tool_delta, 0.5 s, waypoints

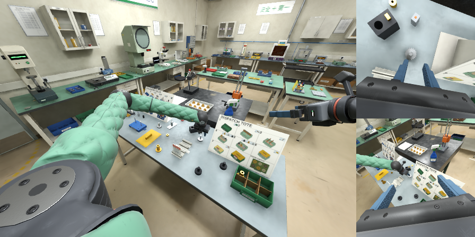R 400 232 374, -19 54 82, 97 -4 25, 110. L 192 652 713, 18 94 28, 85 0 -53, 38. Base. Camera 758, 0 58 82, 100 0 0

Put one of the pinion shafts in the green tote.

R499501500500500500500 L507481508501500499500
